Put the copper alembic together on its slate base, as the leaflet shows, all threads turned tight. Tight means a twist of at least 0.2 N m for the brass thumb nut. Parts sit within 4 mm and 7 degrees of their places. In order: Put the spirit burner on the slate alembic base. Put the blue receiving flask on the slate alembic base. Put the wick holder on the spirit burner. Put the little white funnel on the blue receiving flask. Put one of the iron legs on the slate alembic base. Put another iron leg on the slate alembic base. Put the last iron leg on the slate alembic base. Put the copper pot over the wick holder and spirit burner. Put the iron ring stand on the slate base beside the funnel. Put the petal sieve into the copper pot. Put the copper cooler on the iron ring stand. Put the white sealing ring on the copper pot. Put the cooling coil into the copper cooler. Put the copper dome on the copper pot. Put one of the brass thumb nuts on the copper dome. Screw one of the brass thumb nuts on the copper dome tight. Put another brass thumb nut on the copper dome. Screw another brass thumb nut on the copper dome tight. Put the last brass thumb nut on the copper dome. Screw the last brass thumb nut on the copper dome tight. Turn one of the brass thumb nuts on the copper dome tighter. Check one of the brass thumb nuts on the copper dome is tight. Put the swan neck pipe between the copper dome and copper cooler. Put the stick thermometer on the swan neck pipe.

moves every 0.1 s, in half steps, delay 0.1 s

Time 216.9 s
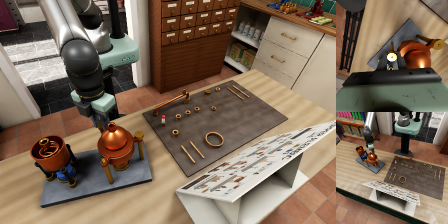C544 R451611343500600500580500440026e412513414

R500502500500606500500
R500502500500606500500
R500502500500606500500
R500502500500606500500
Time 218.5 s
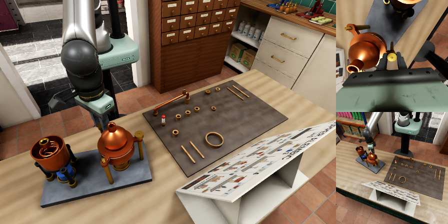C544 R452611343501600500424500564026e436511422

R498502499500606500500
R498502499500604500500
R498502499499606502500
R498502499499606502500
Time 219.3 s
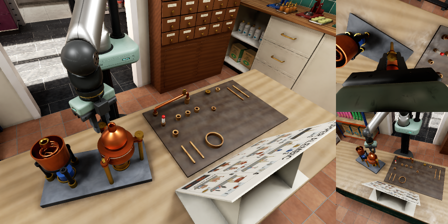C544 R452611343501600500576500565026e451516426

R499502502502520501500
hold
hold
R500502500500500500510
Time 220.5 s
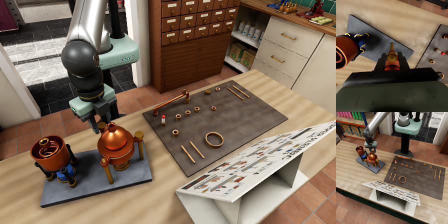C544 R451612343500600500556500583034e448515425

R500500500500394500500
R500500500500394500500
R500500500500394500500
R500500500500394500500
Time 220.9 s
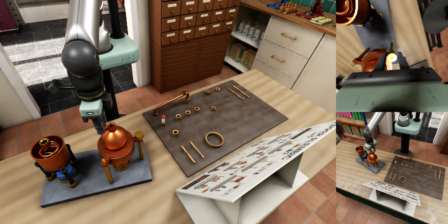C544 R451612343500600500467500595034e440512423

R500500500500394500500
R500500500500394500500
R500500500500394500500
R500500500500394500500
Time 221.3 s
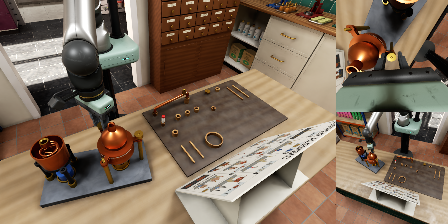C544 R451612343500600500408500540034e433510421

R500500500500394500500
R500500500502394501500
R500500500502396501500
R500500500500396500500
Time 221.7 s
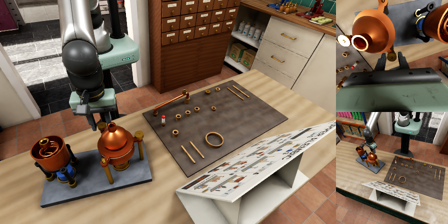C544 R451612343500600500408500460034e427510419

R500500500500394500500
R500500500500394500500
R500502500500394500500
R500500500500394500500
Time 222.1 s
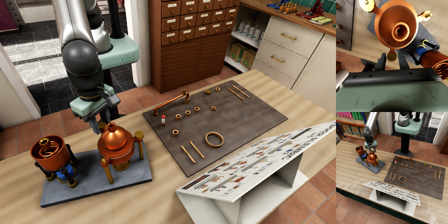C544 R451612343500600500467500406034e420511417

R500500500500394500500
R500500500500394500500
R500500500500396500500
R500500500500396500500
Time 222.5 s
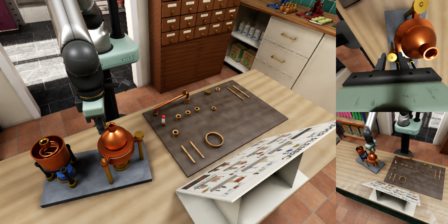C544 R451612343500600500547500412034e414512415

R500500500500394500500e463512485
R500500500500394500500
R498500499500394500500
R500500500500418500500
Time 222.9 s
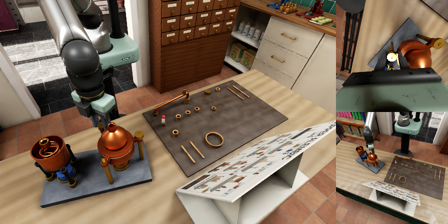C544 R451612343500600500597500474034e406515412

R500500500500462500500
hold
hold
hold
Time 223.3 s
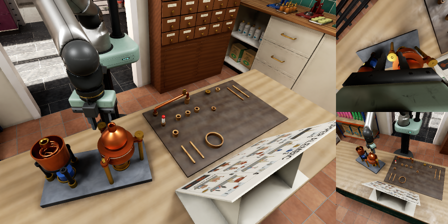C544 R451612343500600500600500501034e405516412

R500500500500502500466
hold
hold
hold
R500500500500524500500
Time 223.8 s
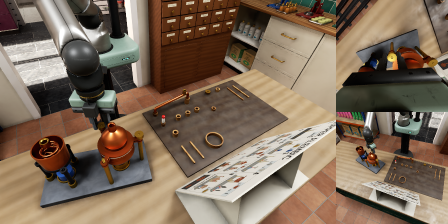C544 R451612343500600500600500500026e405516412

R500500500500568500500
R500500500500596500500
R500500500500604500500
R500500500500606500500
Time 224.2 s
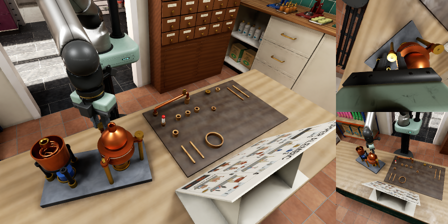C544 R452612343500600500585500448026e410513414

R500500500500606500500
R500500500500606500500
R500500500500606500500
R500500500500606500500
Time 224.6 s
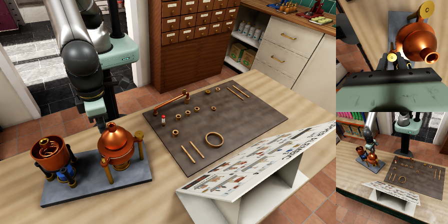C544 R452612343500600500520500402026e417511416

R500500500500606500500
R500500500500606500500
R500500500500606500500
R500500500502604501500
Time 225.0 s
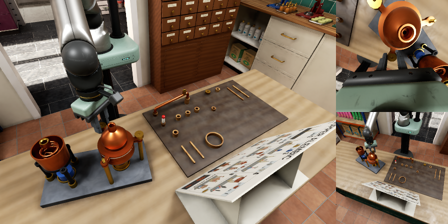C544 R452612343500600500450500413026e422510418

R500500500502606501500
R500500500500606500500
R500500500500606500500
R500502500500606500500
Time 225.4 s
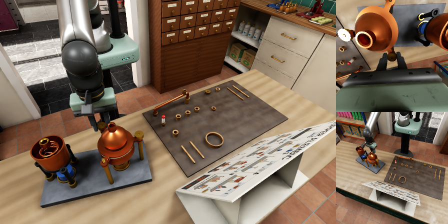C544 R451612343500600500401500488026e430510420

R500502500500606500500
R500502500500606500500
R500502500500606500500
R500502500500606500500
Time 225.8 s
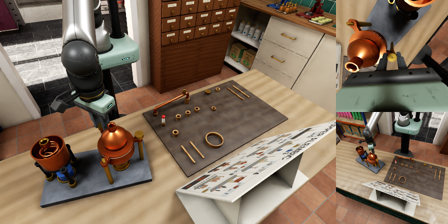C544 R451612343500600500424500564026e437511422

R500502500500606500500
R500502500502604501500
R500502500502604501500
R500502500500606500500
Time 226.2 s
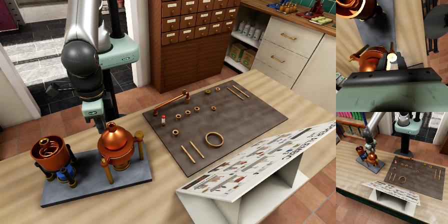C544 R451612343500600500495500600026e444513424

R500502500499606502500
R500502500499606502500
R500502500500606500500
R500502500500582500500
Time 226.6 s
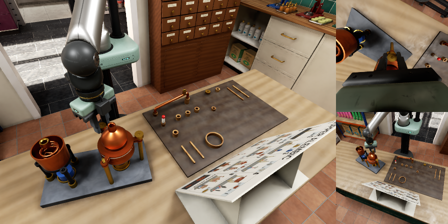C544 R451612343500600500570500572026e451516426

R500502500500538500500
hold
hold
R500502500500500500510
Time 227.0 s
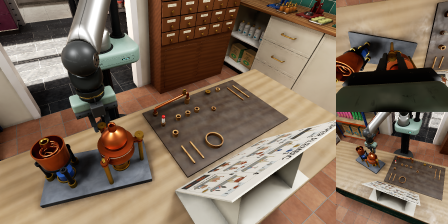C544 R451612343500600500587500550026e452516426

R500502500500500500508
R500500500500492500500
R498498499500454500500
R498500499500412500500
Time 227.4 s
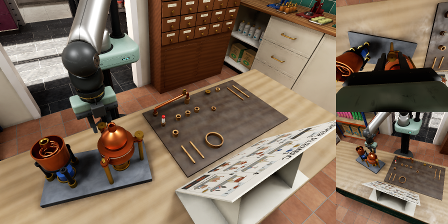C544 R452612343500600500583500556034e451516425

R500500500500396500500
R500500500500394500500
R500500500500394500500
R500500500500394500500
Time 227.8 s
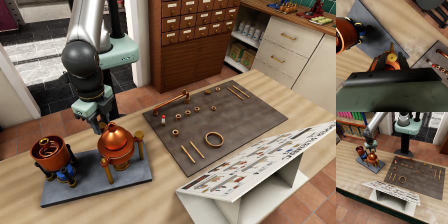C544 R451612343500600500518500598034e444513424

R500498500500394500500
R500498500500394500500
R500500500500396500500
R500500500500396500500
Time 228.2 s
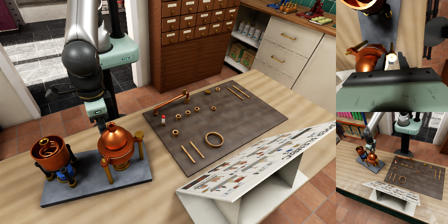C544 R451612343500600500448500586034e439511423

R500500500500394500500
R500500500500394500500
R500500500500394500500
R500500500502394501500
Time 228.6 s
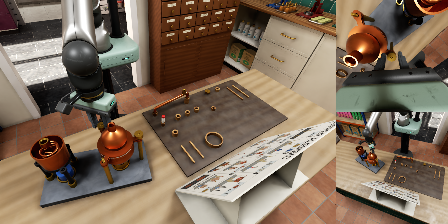C544 R451612343500600499401500511034e431510420

R500500500502394501500
R500502500500396500500
R500500500500396500500
R500500500500394500500
